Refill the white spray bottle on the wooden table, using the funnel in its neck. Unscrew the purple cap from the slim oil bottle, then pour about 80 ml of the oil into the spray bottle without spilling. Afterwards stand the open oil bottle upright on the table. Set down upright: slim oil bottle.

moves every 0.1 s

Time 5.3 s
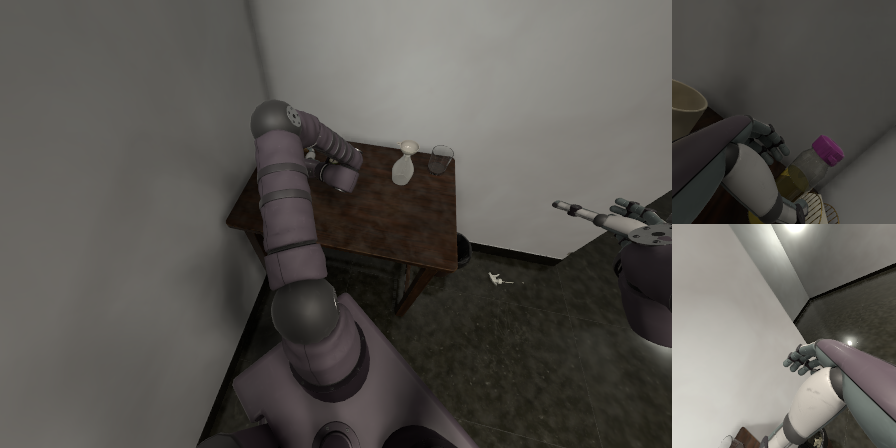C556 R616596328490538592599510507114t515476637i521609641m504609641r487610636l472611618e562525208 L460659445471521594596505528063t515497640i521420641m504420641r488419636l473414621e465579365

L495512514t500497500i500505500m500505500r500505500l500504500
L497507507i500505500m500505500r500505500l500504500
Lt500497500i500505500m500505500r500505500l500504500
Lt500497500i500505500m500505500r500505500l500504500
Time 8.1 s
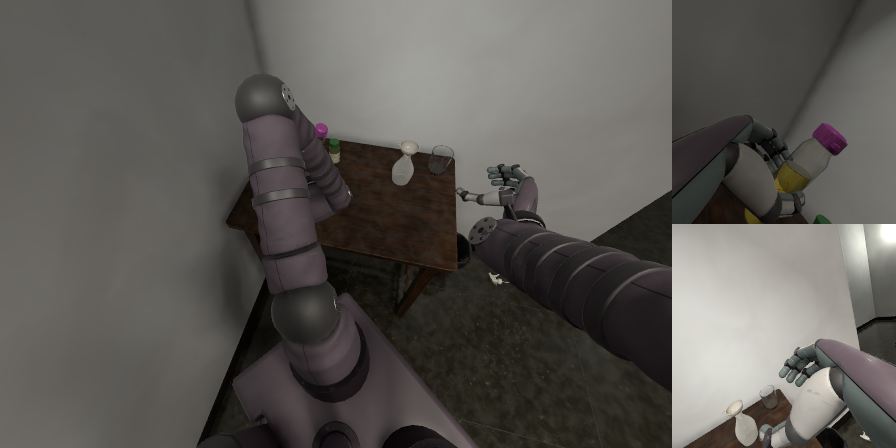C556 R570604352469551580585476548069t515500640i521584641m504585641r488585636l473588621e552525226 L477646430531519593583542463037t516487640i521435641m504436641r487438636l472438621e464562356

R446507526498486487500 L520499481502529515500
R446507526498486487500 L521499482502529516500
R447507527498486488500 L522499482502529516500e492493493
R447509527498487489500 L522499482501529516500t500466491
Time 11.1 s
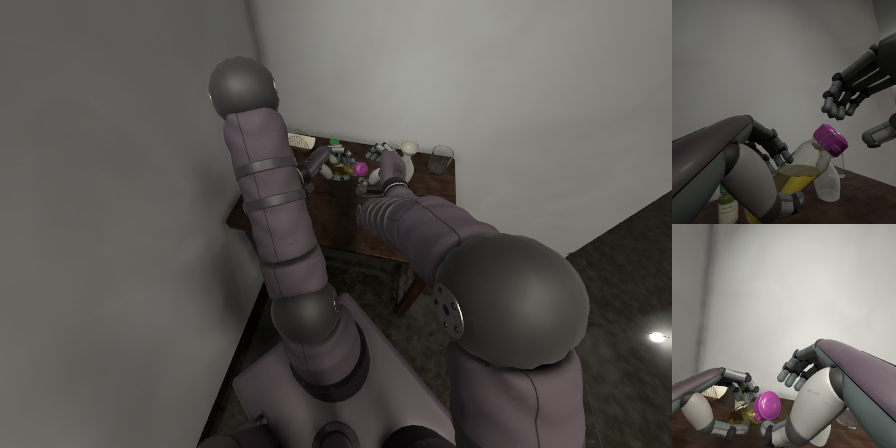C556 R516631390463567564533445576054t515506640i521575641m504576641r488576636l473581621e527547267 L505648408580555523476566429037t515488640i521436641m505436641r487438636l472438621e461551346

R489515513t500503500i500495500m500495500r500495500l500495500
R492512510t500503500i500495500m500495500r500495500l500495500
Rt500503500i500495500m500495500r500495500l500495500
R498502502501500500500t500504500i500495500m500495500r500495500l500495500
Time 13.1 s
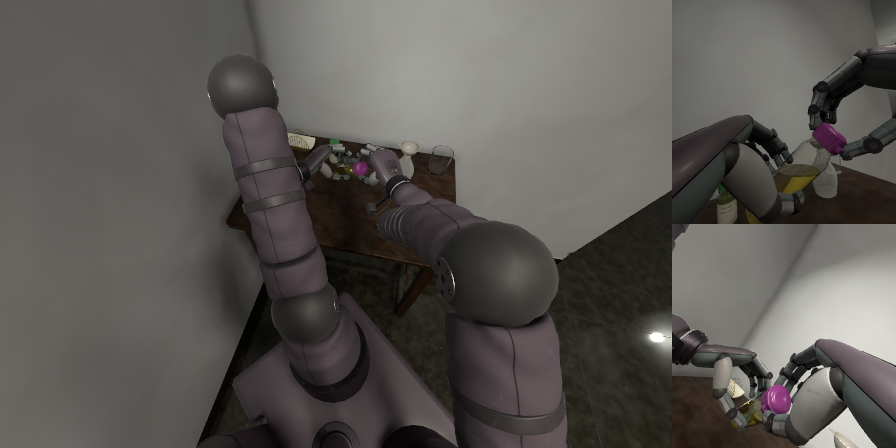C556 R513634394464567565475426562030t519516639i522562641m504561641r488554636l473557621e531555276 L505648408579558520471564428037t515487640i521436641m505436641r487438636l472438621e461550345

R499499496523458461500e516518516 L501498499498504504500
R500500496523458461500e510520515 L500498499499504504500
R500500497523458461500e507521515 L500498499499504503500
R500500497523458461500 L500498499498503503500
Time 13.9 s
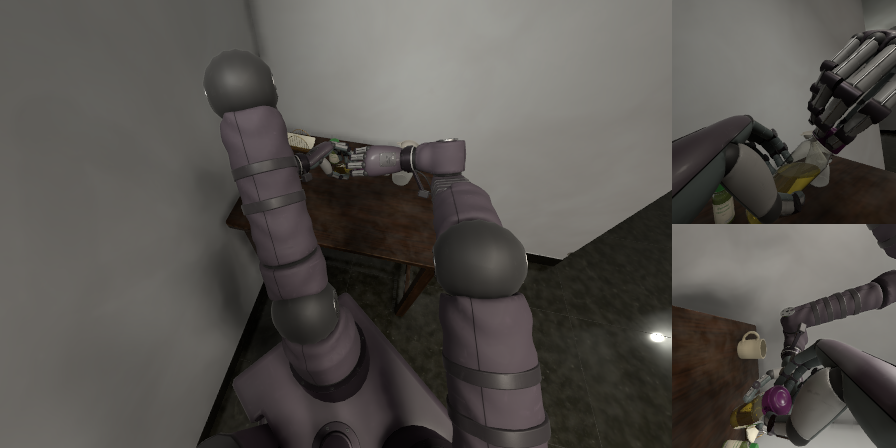C556 R513635393463566565407480468031t516516640i522562641m504562641r488554636l473557621e536567285 L506648408575565511461557428037t516487640i521435641m505436641r487438636l472438621e461548343

R501499498522459461500 L500498499499504503500
R501498498522459460500 L500497499499503503500
R500498499523459460500 L500497499498503504500
R500498499523459460500 L500498499498503504500
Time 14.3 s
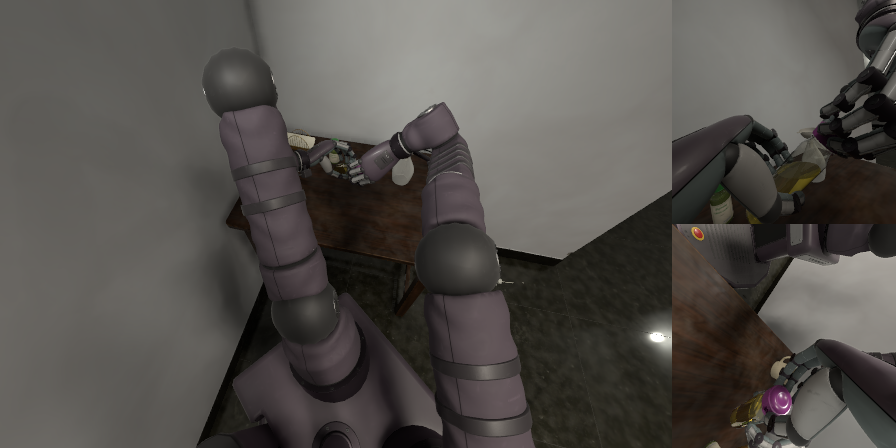C556 R514635393463566565443539428031t516516640i522562641m504562641r488554636l473557621e532572287 L505648408573568506455554429037t516487640i521435641m505436641r487438636l472438621e462547342

R500499499523460461500 L500498499498504503500
R500498499523460461500 L501498499499504503500
R500498499523460460500 L501498500499504503500
R500497499523460460500 L501498500499504504500
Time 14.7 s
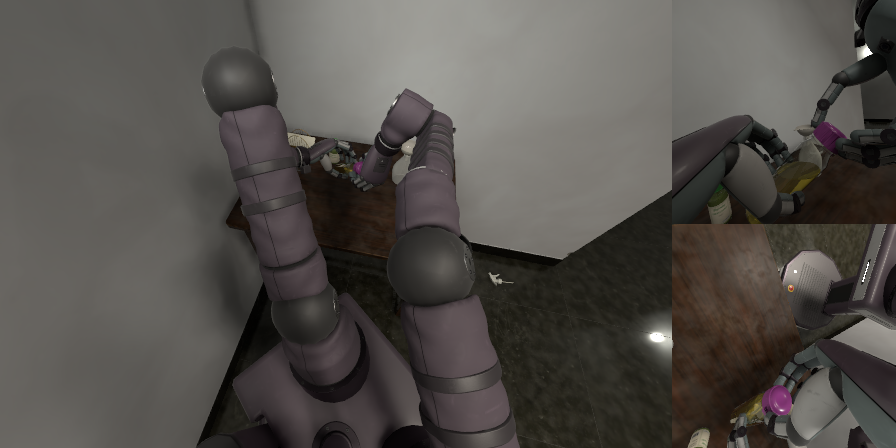C556 R514635393462566565498569428031t516516640i522562641m504562641r488554636l473557621e523570284 L506648408571571502451551430037t515487640i521435641m505436641r487438636l472438621e462546341

R500497499522463463500 L500498499498503503500
R500497499519468468500 L500498499499503503500
R499497499514477477500 L500498499499502502500
R499497499508487487500 Li498519492m500510495r501504499
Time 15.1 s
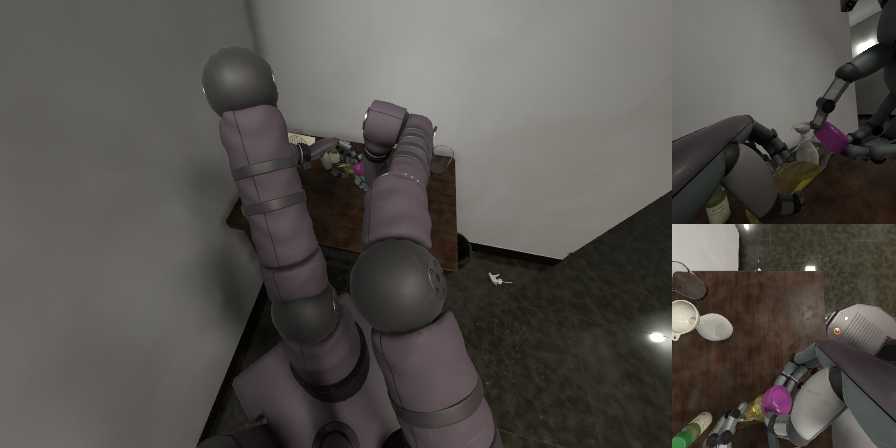C556 R514635393462567564553572456031t516516640i522562641m504562641r488554636l473557621e511564276 L506648408568573498446548431037t515487640i521435641m505436641r487438636l472438621e462546341

hold
Rt500529493i498480493
Rt499522495i498484494m500490496
hold
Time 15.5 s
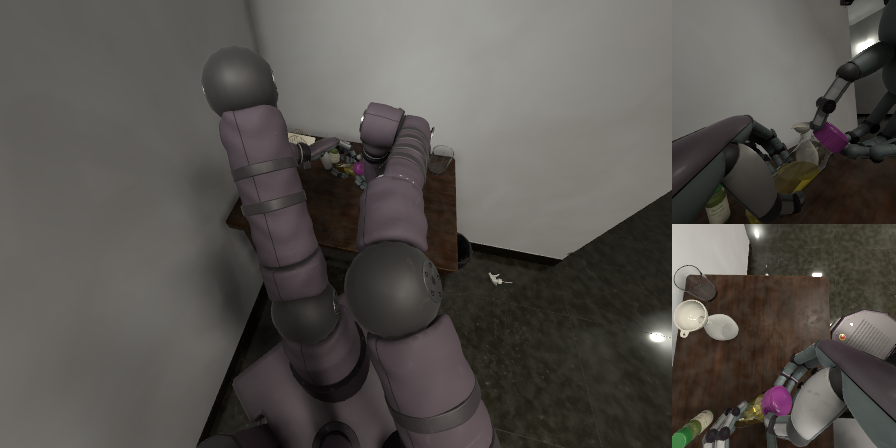C556 R514634393463567564556571459031t515515640i521562641m504562641r488554636l473557621e509564275 L506648408568574497446548431037t515487640i520436640m504436640r488438636l472438621e462546341

Rt500517497i499488496m500493497
R499499499t500506499i500496499m501498499
Rt501499500i500501500m501501500r500501500l500501500
Rt500498500i500503500m500503500r500504500l500504500
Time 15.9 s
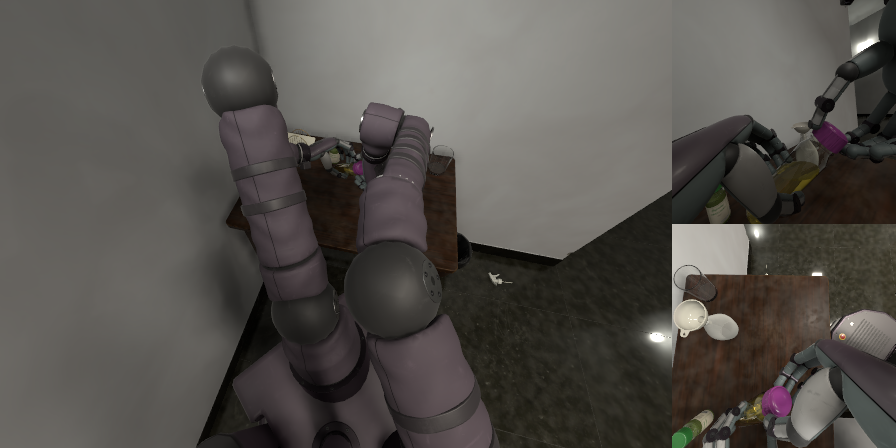C556 R514634393463567565556572459035t515513640i522563641m504563641r488555636l473558621e509564275 L506648408568574497446548431037t515487640i520435640m504436640r488438636l472438621e462546341

Rt500496500i500505500m500505500r500506500l500506500
R500499499t500487499i500518499m500518499r500521500l500519500
Rt500489499l500517501
Rt500495500i499510500m500510500l500512500
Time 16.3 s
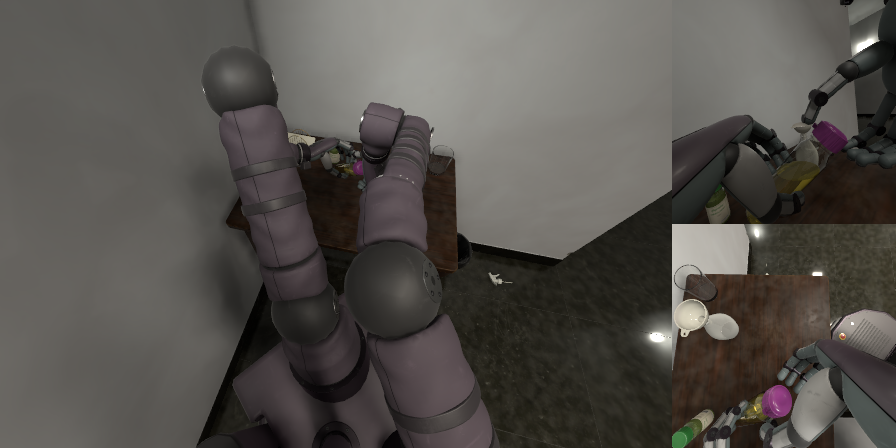C556 R514634393463566565556572459063t515502639i522580640m504580640r488575636l473577622e509564275 L506648408568574497446547431037t515487640i520435640m504436640r488438636l472438621e462546341

Rt500501500i499501500m500501500r500507500l500508499
hold
Rt500501500i500499500
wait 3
R500499498500501501500 Lt500466492i500518494
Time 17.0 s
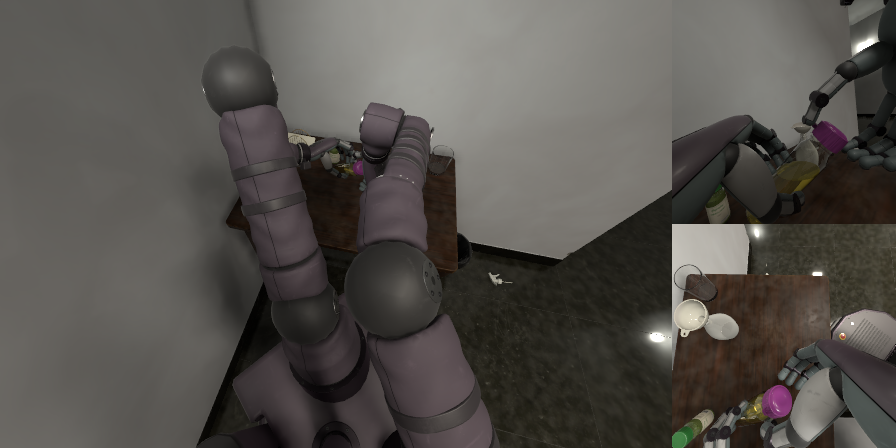C556 R514634393463566565556572459060t515504639i521580641m504580640r488580636l473583620e509564275 L506648408568574497446547431037t515487640i520435640m504436640r488438636l472438621e462546341

R500499498496508508500 L500498499500499499500
R500499498491517516500 L500498498501498498500
R500499499485527526500 L500499498501497498500
R500500499480534533500 L499499498502497497500
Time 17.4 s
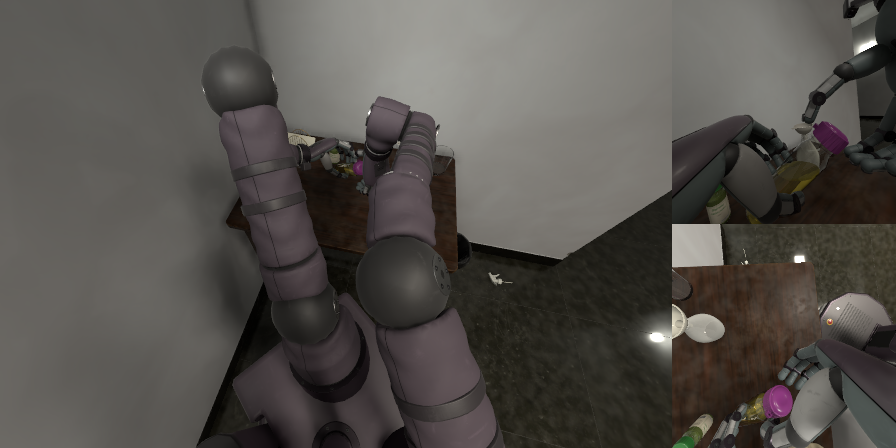C556 R514634393463566565536575444060t515504639i521580641m504580640r488580636l473583620e514566279 L506648408569572499448549430037t515487640i521436641m504436640r488438636l472438621e462546341

R500500498478538538500 L499499499502497497500
R500499498477540540500 L499499498502497497500
R499498498477540540500 L500499498502497497500
R499498498477540540500 L499499497502497497500
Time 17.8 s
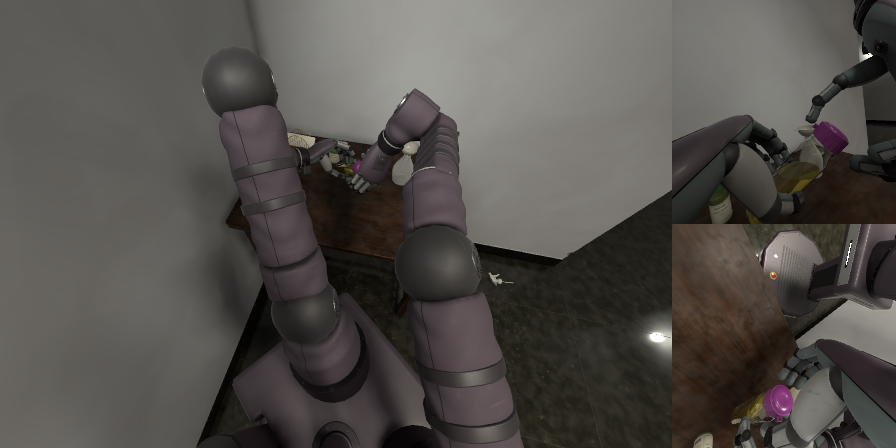C556 R514635393464567565480563425060t515504639i521580641m504580640r488580636l473583620e527572286 L506648408571570503452552429037t515487640i521436641m504436640r488438636l472438621e462546341

R499498498478540540500 L499499498502497496500
R500499498478540540500 L499499498503496497500
R500498498478540540500e512492498 L500498498503496496500
R500498499478540540500 L499498498502496497500
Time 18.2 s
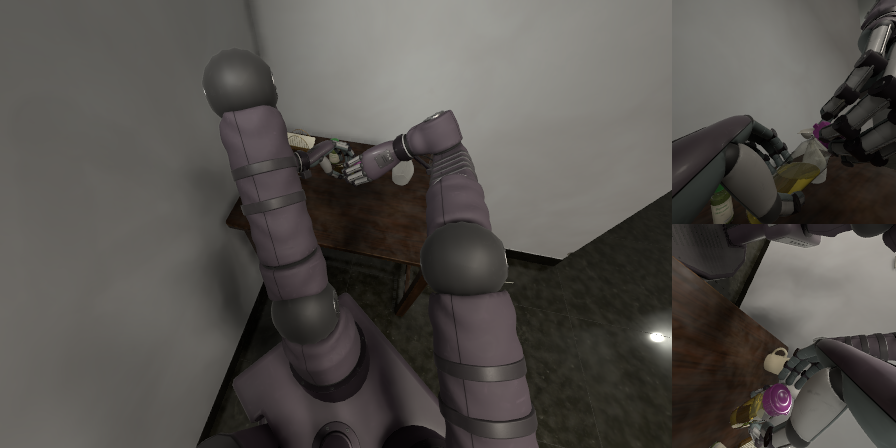C556 R513634393463567565420513442060t515504639i521580641m504580640r488580636l473583620e534571286 L506648408574567508458556429037t515487640i521436641m504436640r488438636l472438621e462547342

R500498499478540540500 L499499498502497497500
R500499499478540540500 L499499498502497497500
R500499498478540540500 L499499498502497497500
R500499498478540539500e500481488 L499499498502496496500
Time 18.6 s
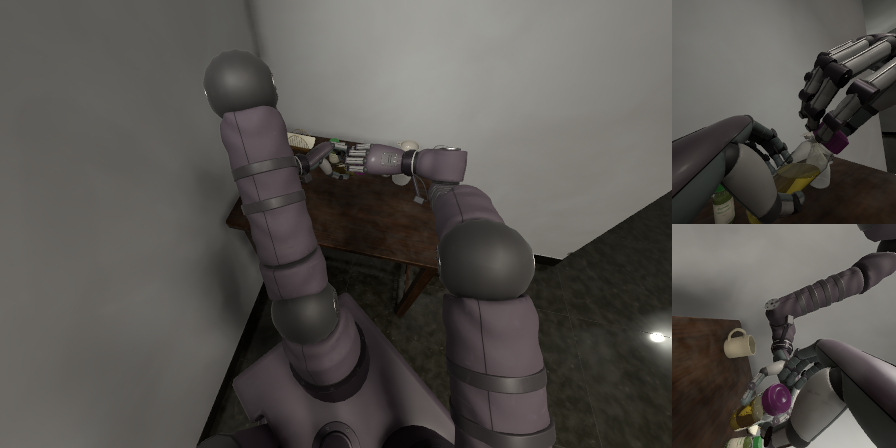C556 R513634393463566565409459489060t515504639i521580641m504580640r488580636l473583620e537565283 L505648408576564512463559428037t515487640i521436641m504436640r488438636l472438621e461548343

R500499498477540539500 L499499498502496496500
R499499499477540539500 L500499498502497497500
R500499499478540539500e490482487 L500499498502497497500
R500499499478540538500 L500499498503497497500
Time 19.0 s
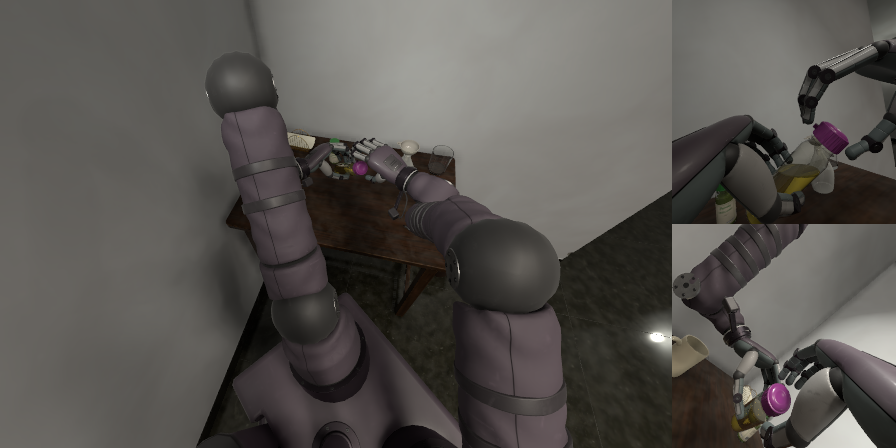C556 R513634393462566565446427542060t515504639i521580641m504580640r488580636l473583620e536558279 L505648408578560517468562428037t515487640i521436641m504436640r488438636l472438621e461549344

R500499499478540538500 L499499498502496497500
R500499499478540538500e478486485 L499499498502497497500
R500500498480535533500 L499499498502497497500
R498499498484529527500 L500499498502498497500
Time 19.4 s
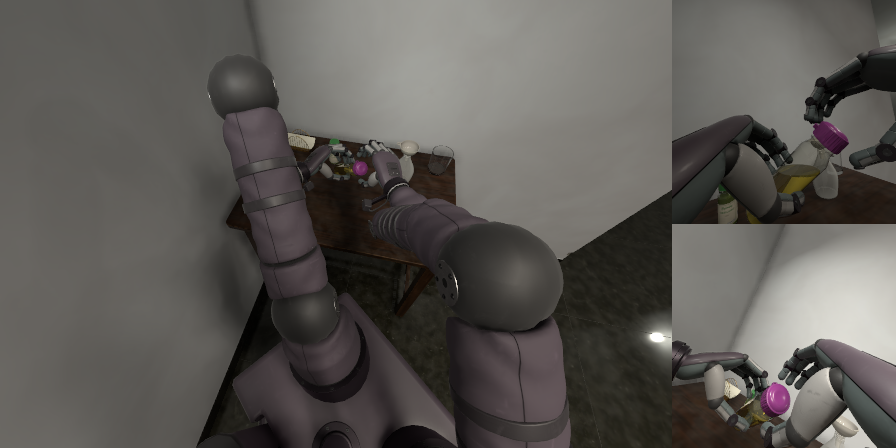C556 R514634393462566565507432573060t515504639i521580641m504580640r488580636l473583620e530553274 L505648408580557522473565428037t515487640i521436641m504436640r488438636l472438621e461550346

R498498499490518517500
hold
hold
hold
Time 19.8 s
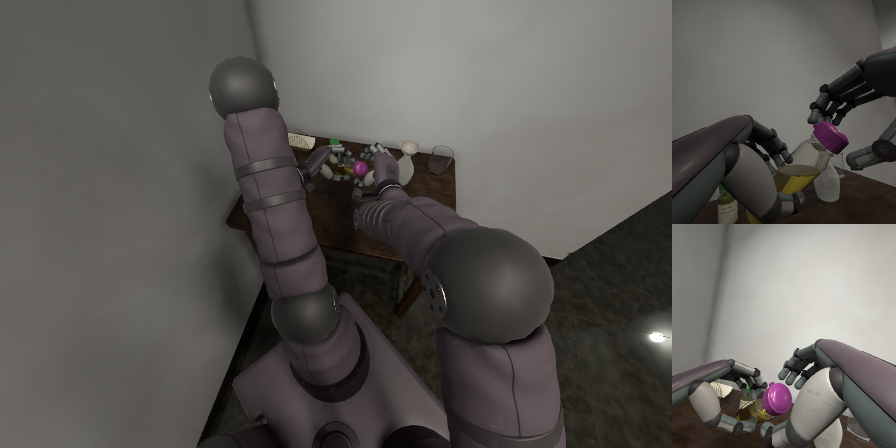C556 R514634393462566565528442576060t515504639i521580641m504580640r488580636l473583620e527552272 L506648408580555523475566429037t515487640i521436641m504436640r488438636l472438621e461551346

hold
hold
hold
R500499499t500504500i500495500m500495500r500495500l500495500
